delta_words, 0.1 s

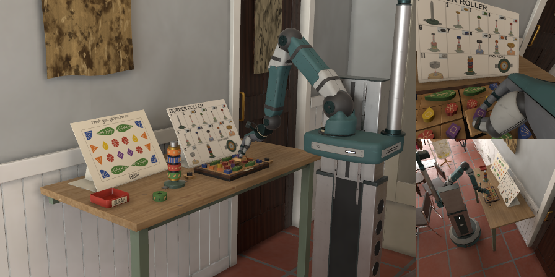R 149 599 2274, -48 87 -6, -13 0 99, 6, tips 15 31 124, 15 61 126, 7 44 69. Base. Camera 674, 0 23 97, 100 0 0

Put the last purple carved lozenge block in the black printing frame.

R left 2 down 12 away 2 tipnear 2 cw 2 tipleft 1 close 6t500505499i501495498m500500500 B500500500
